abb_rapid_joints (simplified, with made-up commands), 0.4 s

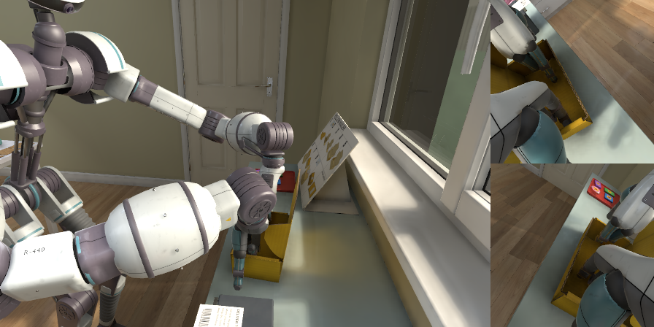R joints 78 37 -56 91 79 -82 -48, 713 -129 831, 1 -21 -98, -3 98 -21, 87, tips 22 -14 152, 21 133 151, 8 55 93. L joints 80 29 -57 92 65 -93 -35, 711 96 849, -3 43 -90, -7 90 43, 43, tips 21 -12 153, 22 -97 154, 9 -54 89. Torso joints 451. Base. Camera 858 -682 1346, -24 89 -39, 96 27 1
T_ROB_R: MoveAbsJ [78.3,36.8,-56.3,91.4,79.2,-81.6,-48.4], v10, fine, tool0;
T_ROB_R: g_MoveTo 87.2;
T_ROB_R: Set_thumb [21.6,-13.8,151.8];
T_ROB_R: Set_index [21.4,133.0,151.3];
T_ROB_R: Set_middle [8.4,54.7,93.0];
T_ROB_L: MoveAbsJ [80.2,29.4,-56.7,92.3,65.4,-93.4,-34.7], v10, fine, tool0;
T_ROB_L: g_MoveTo 43.2;
T_ROB_L: Set_thumb [21.2,-11.8,152.9];
T_ROB_L: Set_index [22.3,-97.0,154.1];
T_ROB_L: Set_middle [8.6,-53.7,89.2];
Set_torso [450.8];
Set_base [0.0,0.0,0.0];

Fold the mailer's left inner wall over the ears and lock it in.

T_ROB_R: MoveAbsJ [78.8,36.2,-57.9,90.3,77.1,-82.5,-47.7], v30, fine, tool0;
T_ROB_R: g_MoveTo 88.1;
T_ROB_R: Set_thumb [21.3,-13.2,151.8];
T_ROB_R: Set_index [24.4,142.0,147.3];
T_ROB_R: Set_middle [8.8,52.0,90.9];
T_ROB_L: MoveAbsJ [74.8,32.3,-51.4,92.0,71.8,-83.5,-40.3], v60, fine, tool0;
T_ROB_L: g_MoveTo 44.4;
T_ROB_L: Set_thumb [21.1,-11.7,152.9];
T_ROB_L: Set_index [21.5,-101.0,154.0];
T_ROB_L: Set_middle [8.7,-54.2,95.3];
Set_torso [449.0];
Set_base [-0.1,0.1,0.0];
